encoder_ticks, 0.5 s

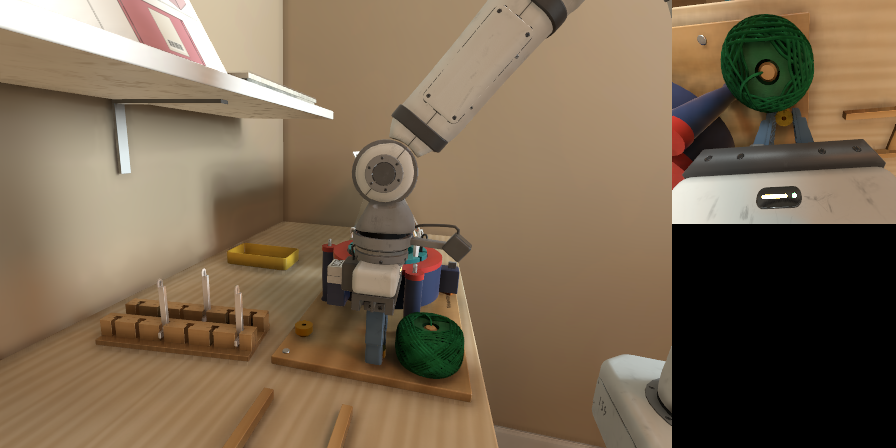R joints -11 17 125 0 38 4, 460 78 808, 0 0 -100, -12 99 0, 23. Torso joints 360. Base. Camera 362 482 1060, 36 -91 -22, -93 -37 3
1923,2241,3476,2049,2478,2094,23,360,0,0,2048

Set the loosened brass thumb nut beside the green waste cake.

1923,2242,3476,2049,2478,2094,34,359,0,0,2048
